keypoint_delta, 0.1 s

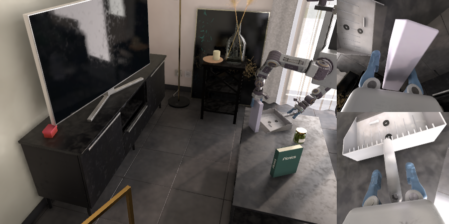R 968 1204 1917, -72 67 -19, -25 0 97, 54. L 638 1046 1814, 2 100 -1, -97 1 -25, 54. Base. Camera 1648, 0 52 85, 100 1 0

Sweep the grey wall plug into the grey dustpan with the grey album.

R513482504506502483497502517 L499467501483500495517500505
